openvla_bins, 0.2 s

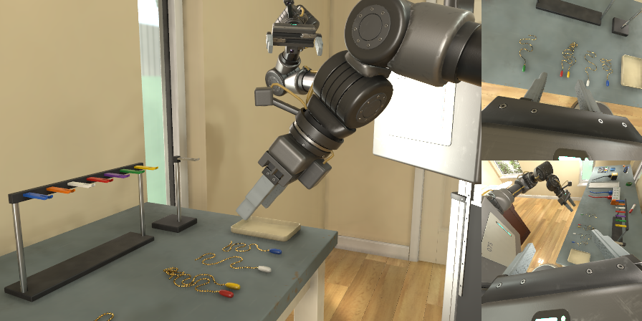R 134 -275 1026, -5 60 -80, -100 -6 2, 110. L 24 62 602, -54 72 43, 48 -15 86, 56. Camera 333, -1 -98 -18

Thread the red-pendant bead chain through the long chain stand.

128 128 128 128 128 128 255 123 150 137 128 128 126 54
